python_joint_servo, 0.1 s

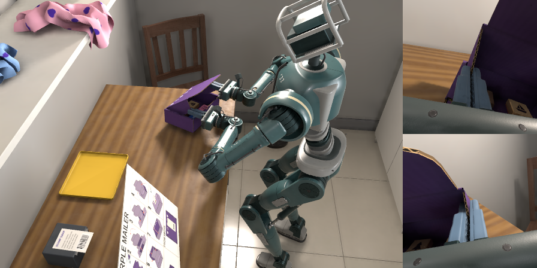R joints 46 34 -86 118 -47 -85 95, 501 -92 951, 100 -2 9, -1 -100 -5, 3. L joints 48 38 -91 121 -46 -88 97, 487 118 938, 100 4 6, 4 -100 2, 2. Torso joints 364. Base. Camera -180 1247 2009, 35 -64 -68, -89 -46 -2
right.servo_j([0.809, 0.589, -1.506, 2.053, -0.817, -1.475, 1.658])
right.gripper.move(0.003)
left.servo_j([0.834, 0.662, -1.585, 2.108, -0.803, -1.537, 1.690])
left.gripper.move(0.002)
torso.move(0.364)
base.move(0.000, 0.000, 0.000)

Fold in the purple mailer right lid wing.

right.servo_j([0.803, 0.614, -1.524, 2.053, -0.807, -1.439, 1.659])
right.gripper.move(0.000)
left.servo_j([0.835, 0.659, -1.581, 2.090, -0.807, -1.536, 1.694])
left.gripper.move(0.000)
